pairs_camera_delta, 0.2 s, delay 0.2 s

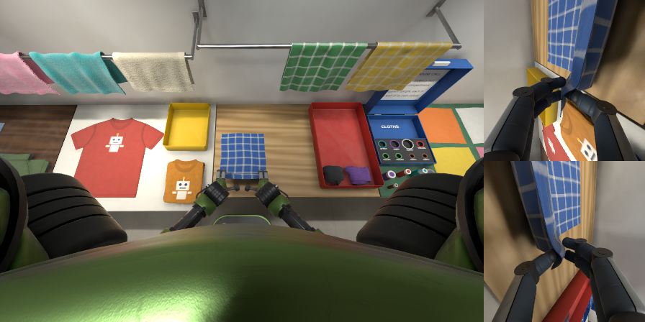R 98 65 934, 1 -53 85, 1 -85 -53, 0, tips 0 -8 147, 12 6 147, -12 5 148. L -95 64 935, 0 -53 85, 0 85 53, 0, tips 0 4 142, 12 -6 145, -12 -7 144. Base. Head 0 69. Camera 1016, 0 -36 -93

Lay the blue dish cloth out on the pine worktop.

R: position x=+0 y=+59 z=+33 rotation rx=-8.1 ry=+0.0 rz=+0.0 thumb thumb_x=+0 thumb_y=+24 thumb_z=-13 index index_x=+0 index_y=-17 index_z=-8 middle middle_x=+0 middle_y=-17 middle_z=-8 | L: position x=-1 y=+58 z=+32 rotation rx=-8.0 ry=+0.0 rz=+0.0 thumb thumb_x=+0 thumb_y=-10 thumb_z=-6 index index_x=+0 index_y=+10 index_z=-4 middle middle_x=+0 middle_y=+9 middle_z=-4 | base forward=+0 left=+0 turn_left=+0.0 | head pan=+0.1 tilt=-0.1
